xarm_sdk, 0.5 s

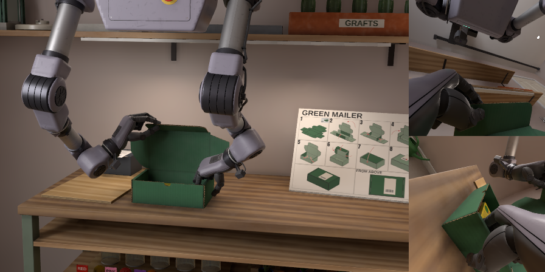R 194 -107 36, 43 13 -89, -4 99 13, 19, tips 15 30 124, 22 64 126, 5 64 126, -11 41 64, -27 37 60. L 210 67 229, 58 -82 1, 2 0 -100, 0, tips 17 -44 123, 21 -59 126, 5 -53 125, -12 -43 55, -28 -40 51. Base. Camera -1371 -388 495, 97 18 -18, 19 -98 2
right.set_servo_cartesian([193.7, -106.8, 36.3, 171.9, 25.6, 178.9])
right.set_gripper_position(164)
right.move_thumb(15.1, 30.2, 124.2)
right.move_index(21.9, 63.7, 125.5)
right.move_middle(5.0, 63.7, 125.6)
right.move_ring(-11.4, 40.6, 64.2)
right.move_little(-27.0, 37.4, 59.5)
left.set_servo_cartesian([209.6, 67.2, 229.2, -89.2, 0.7, -144.7])
left.set_gripper_position(0)
left.move_thumb(16.9, -44.1, 122.8)
left.move_index(21.4, -58.6, 125.9)
left.move_middle(5.0, -53.0, 124.6)
left.move_ring(-11.8, -43.4, 55.4)
left.move_little(-27.6, -39.5, 50.9)
base.move(0.0, 0.0, 0.0)

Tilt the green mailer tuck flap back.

right.set_servo_cartesian([192.7, -108.0, 27.8, 172.1, 24.8, 179.1])
right.move_thumb(15.0, 30.1, 124.2)
right.move_index(21.9, 64.4, 125.4)
right.move_middle(5.0, 64.0, 125.5)
right.move_ring(-11.4, 39.1, 70.1)
right.move_little(-27.0, 37.4, 59.1)
left.set_servo_cartesian([205.2, 65.2, 186.7, -83.9, 8.3, -143.5])
left.move_thumb(17.2, -43.1, 123.0)
left.move_index(21.3, -58.4, 126.3)
left.move_middle(5.0, -53.1, 124.8)
left.move_ring(-11.6, -42.8, 55.7)
left.move_little(-27.7, -39.1, 50.6)
base.move(0.0, -0.1, 0.0)
